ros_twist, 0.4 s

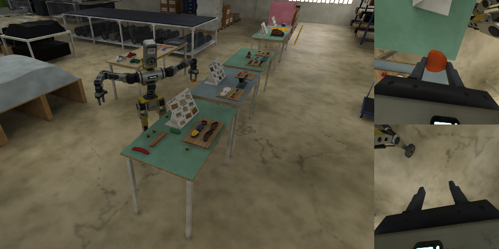R 128 -561 225, 1 0 -100, 76 -65 1, 60. L 178 459 307, 0 0 -100, -84 -54 0, 49. Base. Camera 2344 -791 1313, -74 40 -54, 47 88 1

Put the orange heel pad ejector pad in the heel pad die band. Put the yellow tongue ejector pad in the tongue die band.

right_twist: {linear: {x: 0.000, y: 0.000, z: 0.000}, angular: {x: 0.00, y: 0.00, z: 0.00}}
right_gripper: {position: 0.060}
left_twist: {linear: {x: 0.000, y: 0.000, z: 0.000}, angular: {x: 0.00, y: 0.00, z: 0.00}}
left_gripper: {position: 0.043}
cmd_vel: {linear: {x: 0.008, y: 0.000}, angular: {z: -0.446}}
